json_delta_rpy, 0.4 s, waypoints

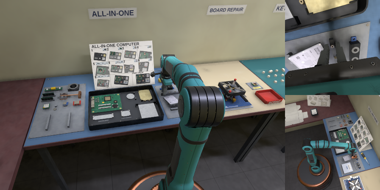R 612 -19 30, 0 0 -100, 99 14 0, 19. Camera -293 213 786, 75 -8 -65, -7 -100 3

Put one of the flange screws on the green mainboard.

{"arm": {"position": {"x": -0.2, "y": 0.0, "z": -2.8}, "rotation": {"roll": 0.0, "pitch": -0.1, "yaw": 0.0}}}
